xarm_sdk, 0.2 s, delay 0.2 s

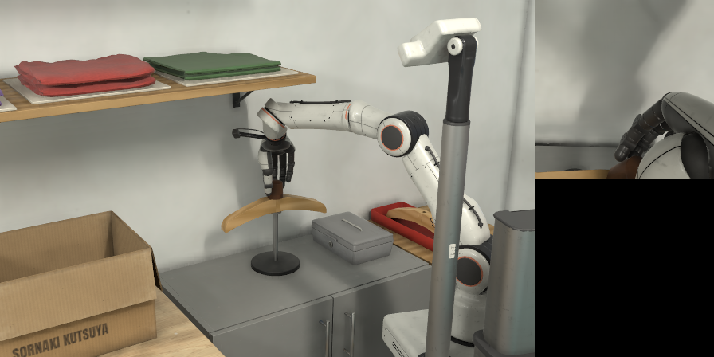R 713 355 270, -1 0 -100, 97 -25 -1, 34, tips 25 41 175, 30 91 176, 7 103 178, -18 95 173, -39 97 155. Base. Camera -1251 820 983, 92 -22 -32, -23 -97 -1
arm.set_servo_cartesian([712.8, 355.0, 269.7, -179.4, 0.4, 75.5])
arm.set_gripper_position(214)
arm.move_thumb(24.6, 41.1, 175.0)
arm.move_index(29.5, 90.6, 175.9)
arm.move_middle(6.7, 102.9, 178.2)
arm.move_ring(-18.3, 95.0, 173.0)
arm.move_little(-38.6, 96.5, 155.5)
base.move(0.0, 0.0, 0.0)

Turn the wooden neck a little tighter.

arm.set_servo_cartesian([710.7, 345.0, 271.7, -179.2, 0.2, 81.8])
arm.set_gripper_position(392)
arm.move_thumb(22.4, 25.4, 176.2)
arm.move_index(29.5, 107.4, 177.4)
arm.move_middle(5.5, 110.1, 178.4)
arm.move_ring(-18.0, 110.6, 172.3)
arm.move_little(-38.6, 112.5, 155.5)
base.move(0.1, 0.1, 0.0)
